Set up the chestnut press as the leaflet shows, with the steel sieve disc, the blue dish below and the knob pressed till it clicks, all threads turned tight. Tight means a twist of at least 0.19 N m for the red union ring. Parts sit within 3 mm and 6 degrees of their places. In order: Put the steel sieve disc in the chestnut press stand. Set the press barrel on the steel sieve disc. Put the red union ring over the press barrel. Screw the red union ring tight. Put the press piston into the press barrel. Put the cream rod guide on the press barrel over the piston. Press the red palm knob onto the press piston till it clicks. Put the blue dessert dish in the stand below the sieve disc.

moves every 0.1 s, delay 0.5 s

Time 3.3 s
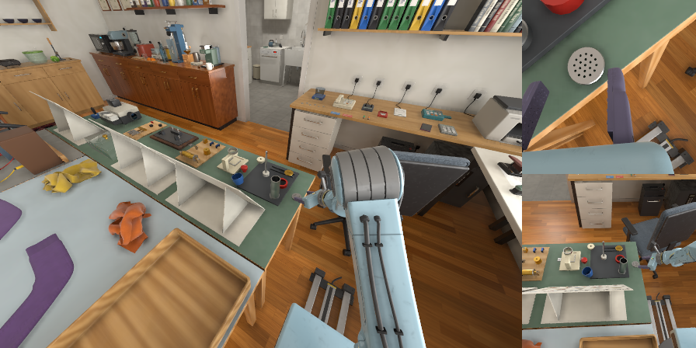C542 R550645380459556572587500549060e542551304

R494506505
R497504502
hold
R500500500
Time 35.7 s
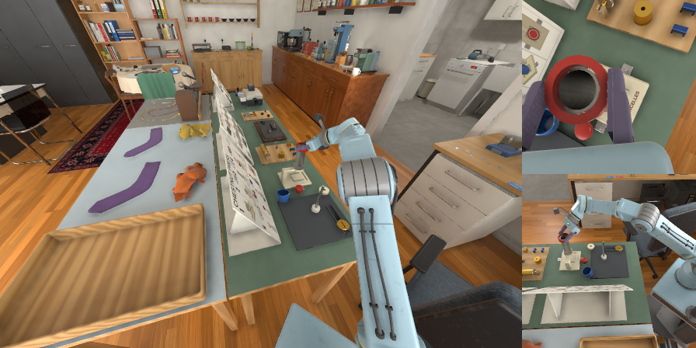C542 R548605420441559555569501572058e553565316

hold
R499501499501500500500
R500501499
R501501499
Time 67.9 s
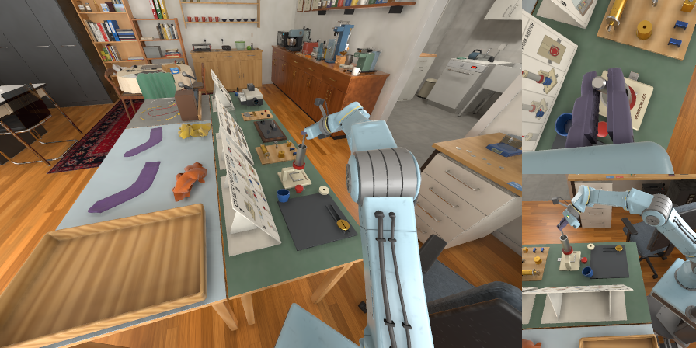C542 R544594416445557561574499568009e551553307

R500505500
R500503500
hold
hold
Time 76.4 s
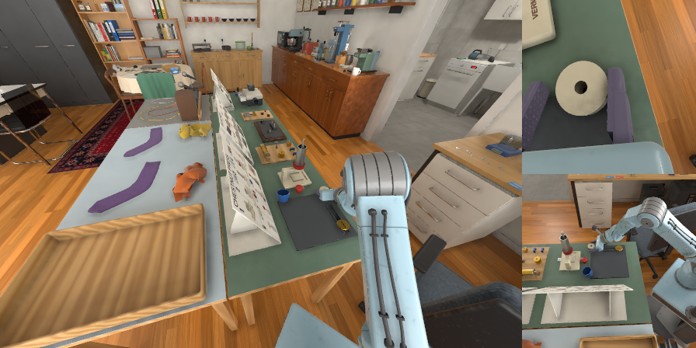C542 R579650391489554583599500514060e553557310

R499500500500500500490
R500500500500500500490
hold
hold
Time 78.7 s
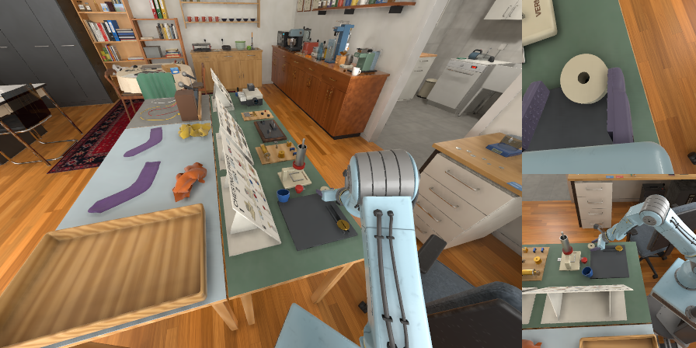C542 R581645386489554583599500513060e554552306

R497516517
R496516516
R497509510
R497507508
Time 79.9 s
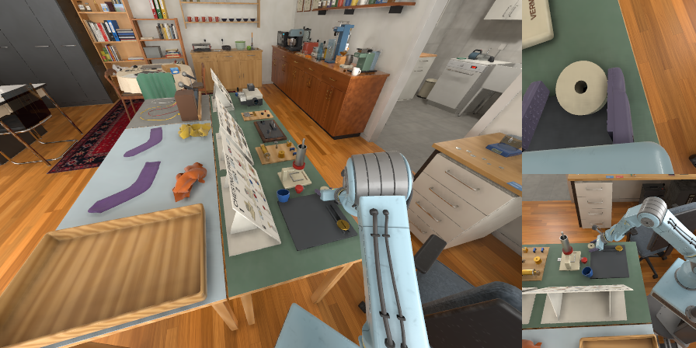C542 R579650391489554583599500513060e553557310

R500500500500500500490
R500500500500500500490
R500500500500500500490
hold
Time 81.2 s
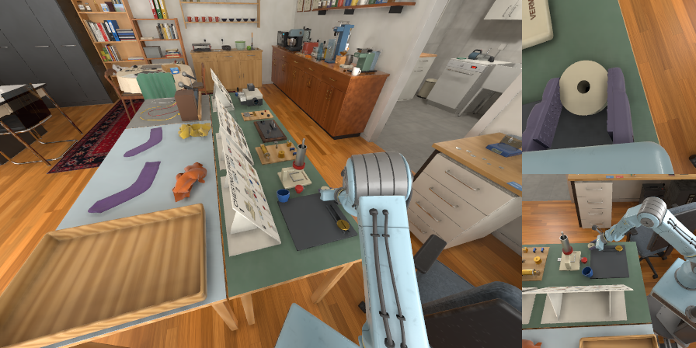C542 R579650391489554583599500513041e553557310

hold
hold
R504492491
R507484483
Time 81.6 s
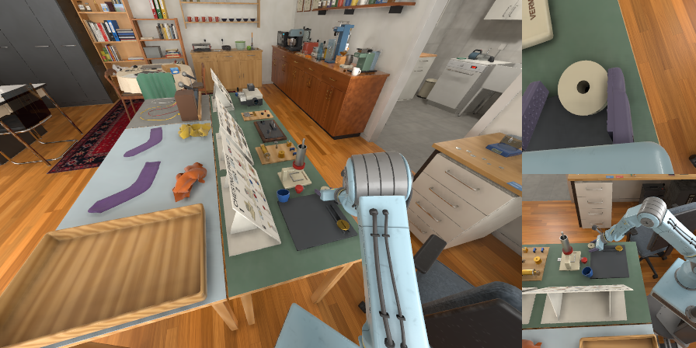C542 R579650391489554583599500513061e553557310

R507481480
R505485485
R503491491
hold
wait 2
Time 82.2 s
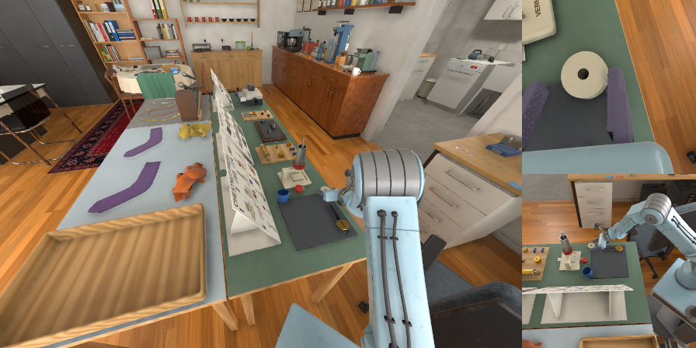C542 R581645385489554583599500514061e555552306

R499508509
R497516517
R496516517
R497510511
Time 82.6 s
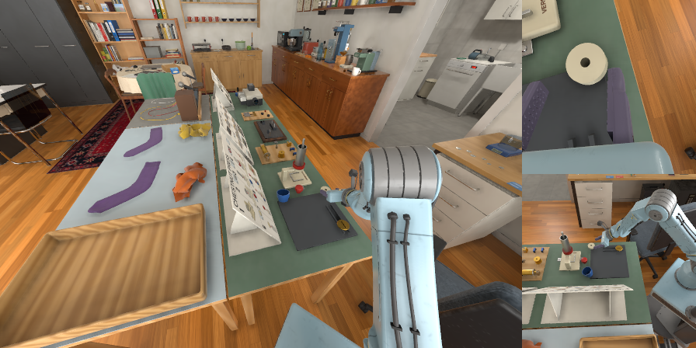C542 R582642383489554583599500513061e555549304

R497507508
R496507506
R497503504
hold
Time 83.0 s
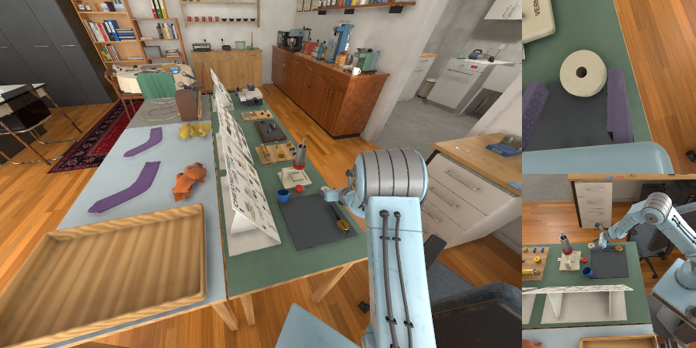C542 R581647388489554583599500513061e554555308

R500501500
R500501499500500500460
R500500500500500500460
R500499500500500500460
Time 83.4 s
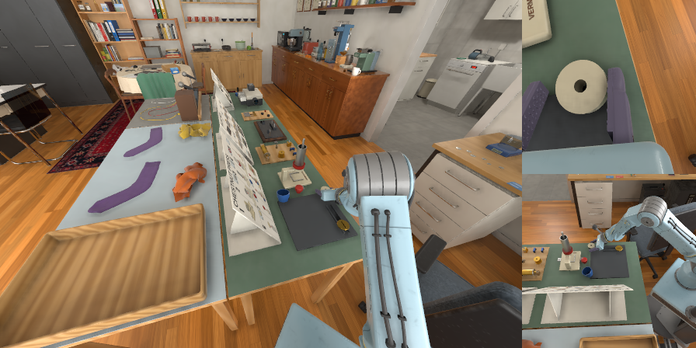C542 R580650391489554583599500513061e554557310

R500500500500500500460
R500500500500500500460
R500500500500500500490
R500500500500500500490
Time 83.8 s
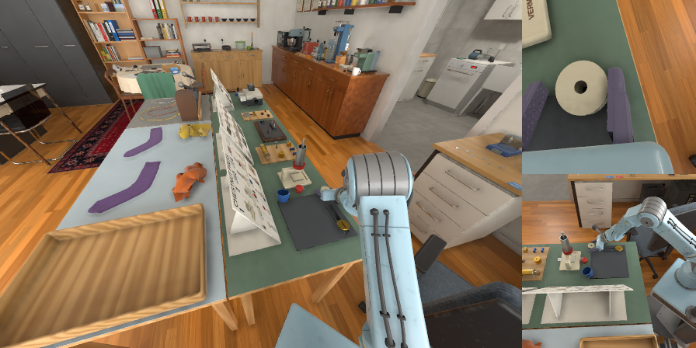C542 R580650391489554583599500513047e554557310

R500500500500500500490
hold
hold
hold
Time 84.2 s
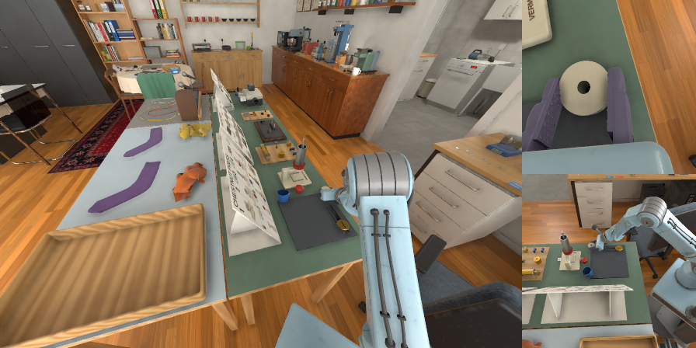C542 R580650391489554583599500513041e554557310

hold
R500501500500500500519
hold
hold
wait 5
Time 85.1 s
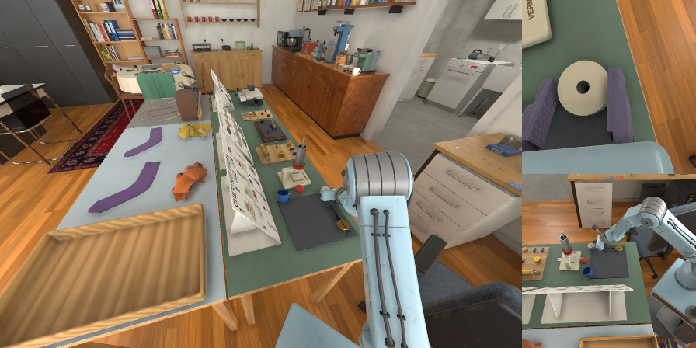C542 R580650391489554583599500513060e554557310

R504491491
R507483483
R508481481
R505486485
R503492491
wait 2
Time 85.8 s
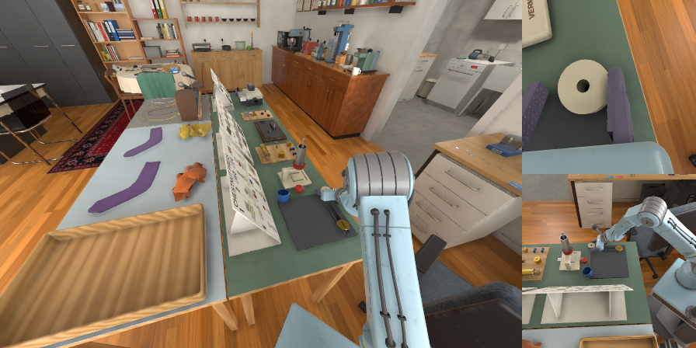C542 R581647388489554583599500513061e555554307

hold
R498508509
R496516517
R496516517
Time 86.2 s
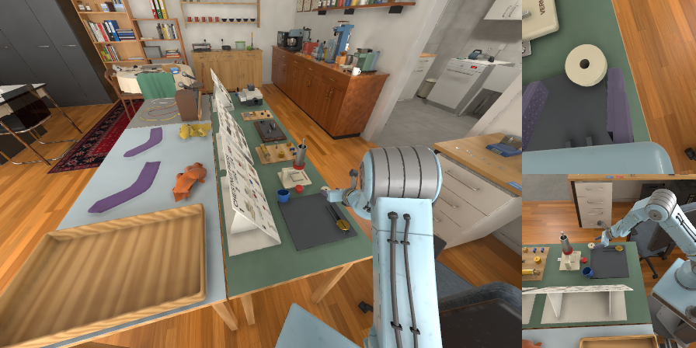C542 R583642383489554583599500513061e556550304

R497509511
R496507508
R496508506
R498504504
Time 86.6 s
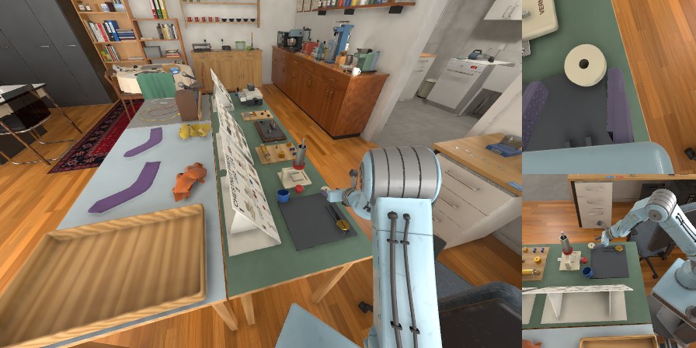C542 R582645385489554583599500513061e555553307

hold
hold
R500500499500500500460
R500500499500500500460
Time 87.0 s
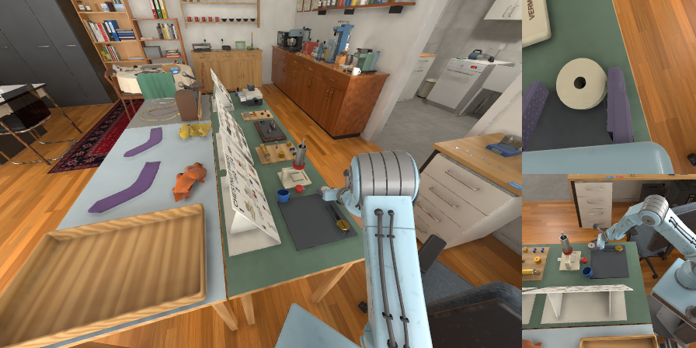C542 R581649390489554583599500514061e554557310

R500500500500500500460
R500500500500500500460
R500500500500500500460
R500500500500500500490
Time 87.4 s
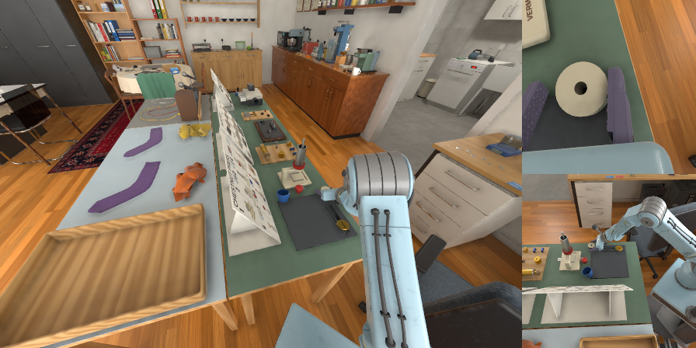C542 R580650391489554583599500513061e554557310

R500500500500500500490
R500500500500500500490
hold
hold
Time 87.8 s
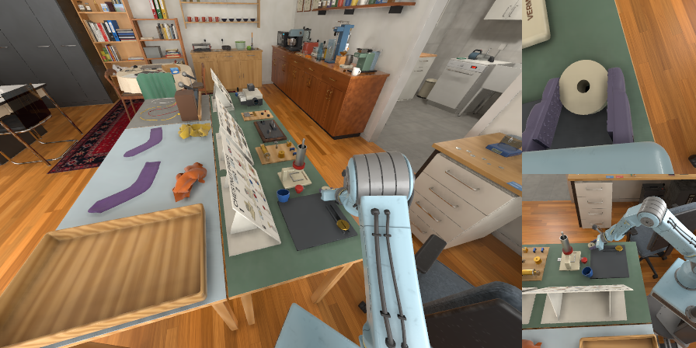C542 R580650391489554583599500513042e554557310

hold
hold
R500500500500500500519
hold
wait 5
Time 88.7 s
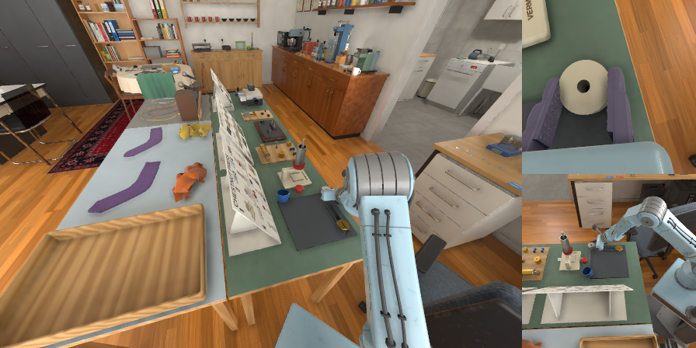C542 R580650391489554583599500513054e554557310

hold
R504492492
R507484483e501484487
R508481480
R504486485
R503491491
hold
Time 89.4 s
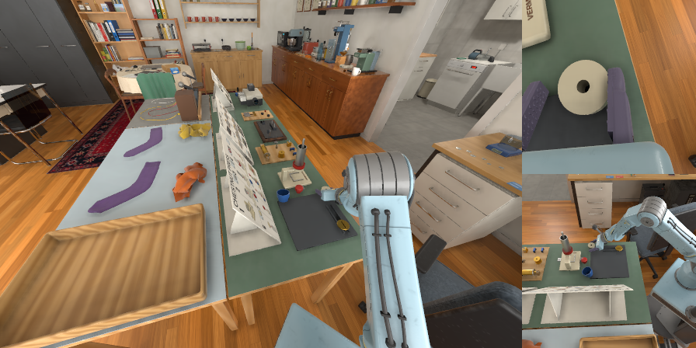C542 R580650390488554583599500514061e555556309

hold
hold
R499508509
R497516517
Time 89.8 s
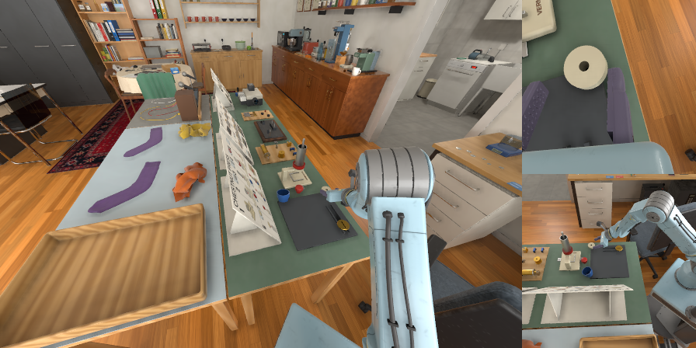C542 R583642383489554583599500513061e555550304

R496516516
R496510511
R497507508
R497507506
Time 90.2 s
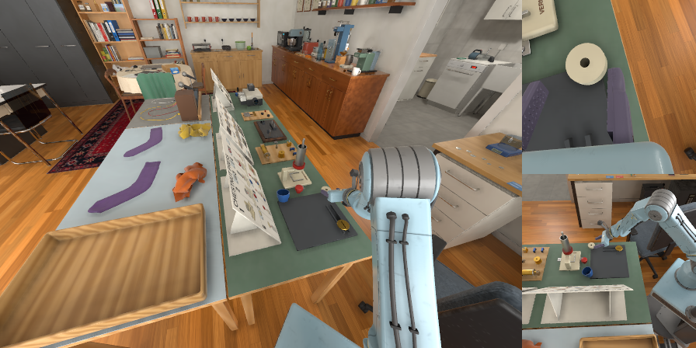C542 R583643385489554583599500513061e555551305

R498503504
hold
hold
R500500500500500500460
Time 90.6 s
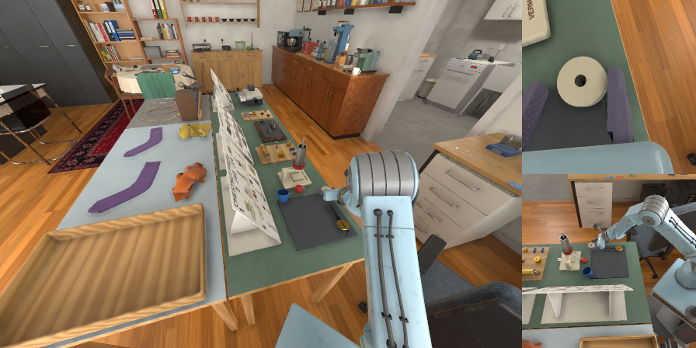C542 R581649390489554583599500513061e554557310

R500500500500500500460
R500500500500500500460
R500500500500500500460
R500501500500500500490
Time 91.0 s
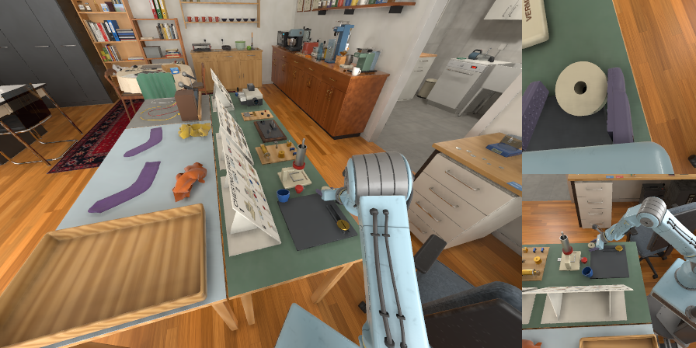C542 R581650391489554583599500513061e554558311

R500501500500500500490
R500501500499500500490
hold
hold
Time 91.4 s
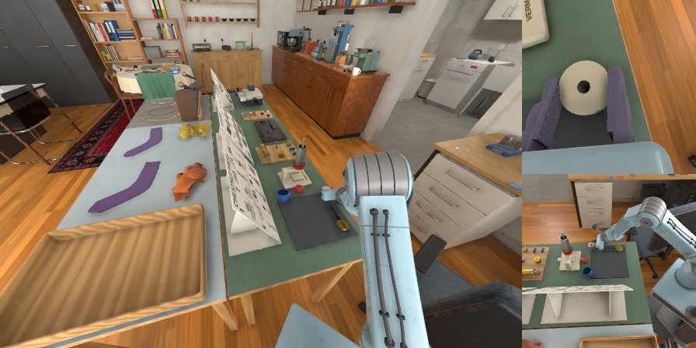C542 R581650391489554583599500513042e554558311

hold
hold
R499488501500499499500
R496474503500498499500
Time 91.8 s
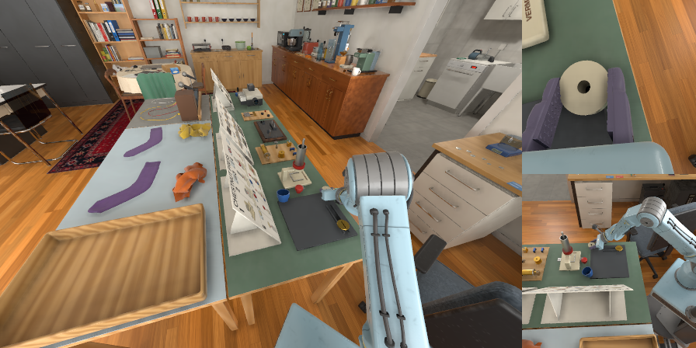C542 R581650391488555583599500513041e554558311

R490462507500494500500
R484459512500489501500
R481455516500487501500
R478453517500485500500
R478454517500485500500e502491491
R478453517500485500500e499495495
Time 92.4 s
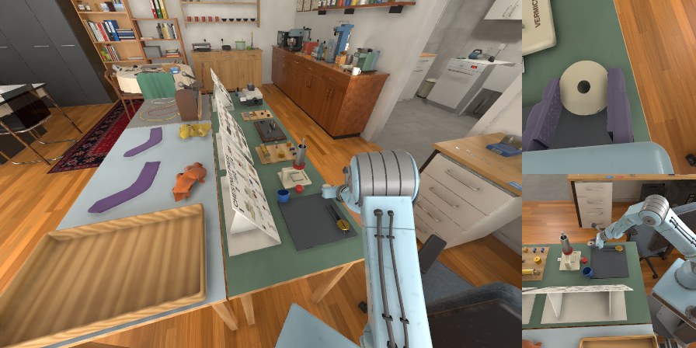C542 R579642392487555583599500516041e555552306

R477454517500484500500e499498498
R478453517500484500500
R479456516500486501500
R480458515500487501500
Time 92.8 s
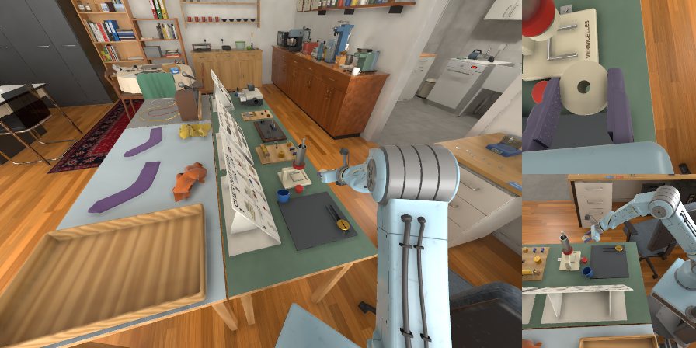C542 R570620400468555577592500538041e557546300

R485468511501489500500
R490478508501492500500
R495488504
hold
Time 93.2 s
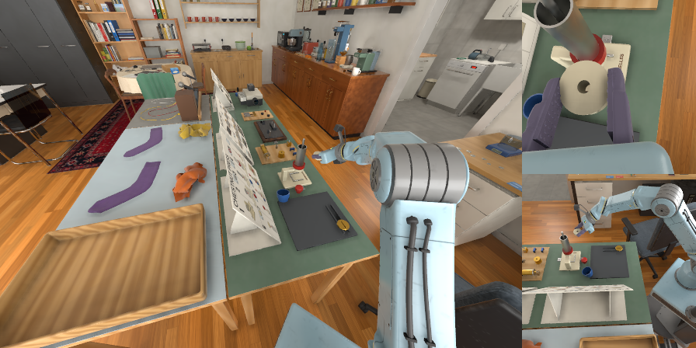C542 R561602406453555569583500556041e557546300

R500500500500500500500
hold
R499500502
R493501509
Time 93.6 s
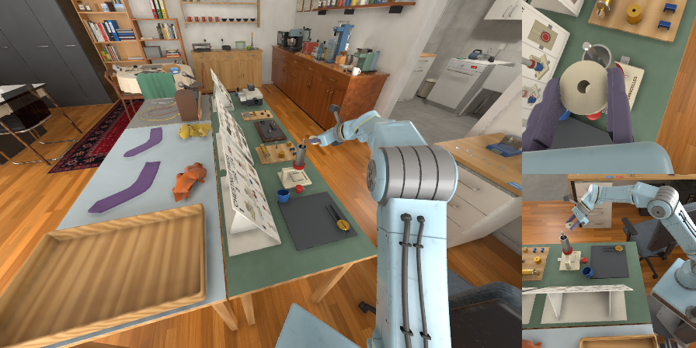C542 R555590410444555562574500567041e558548302

R486503516
R482504519
R484503516
R491504510
R497506504
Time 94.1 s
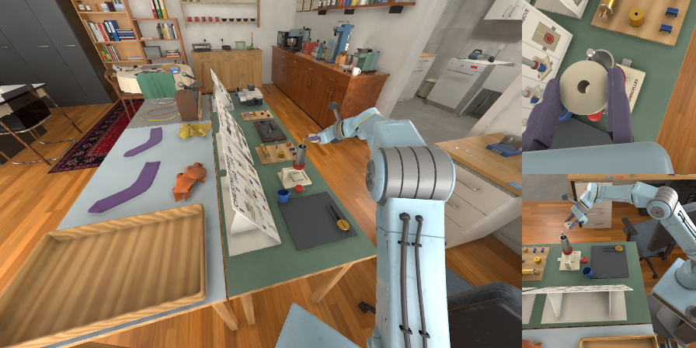C542 R555590411444555562574500567041e558550304

R499509501
R500512500
R500517500
R500520500
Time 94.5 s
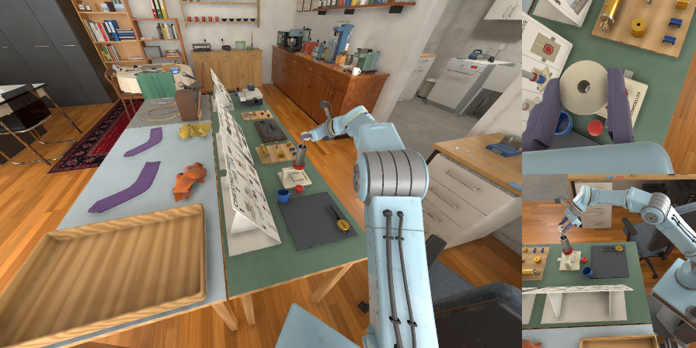C542 R548592419444555562574500567041e555555309

R500517500
R500512500
R500509500
R500508500
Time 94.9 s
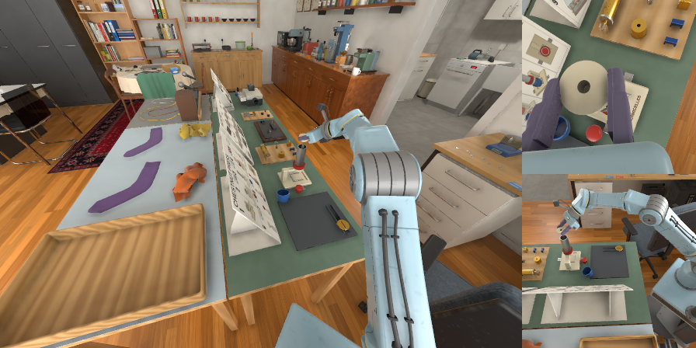C542 R547596419444555562574500567041e555556309

hold
R500501500
hold
hold
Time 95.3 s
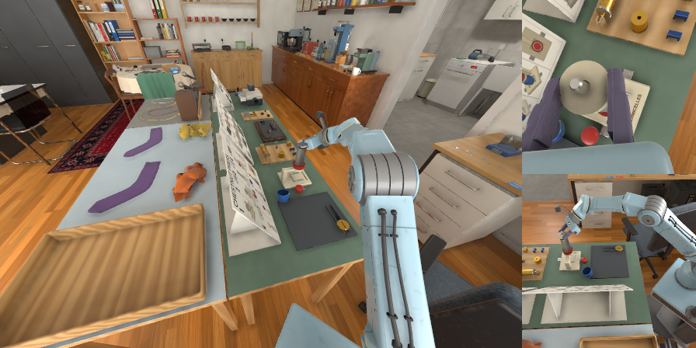C542 R547603419444555562574500567041e556558310

R501501500
R501502500500500500517
hold
R500501500
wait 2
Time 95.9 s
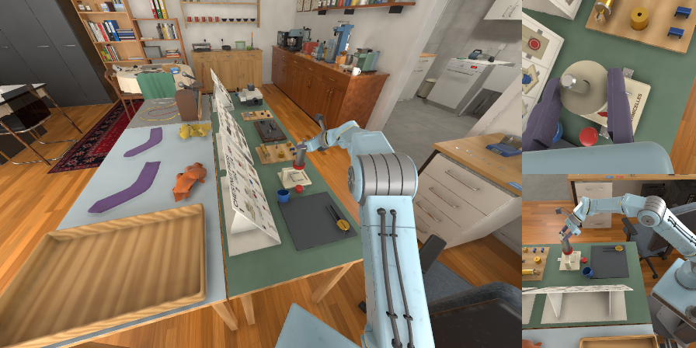C542 R547604419444555562574500567041e556558311

hold
R508496494
R516493487
R518502477500501500500
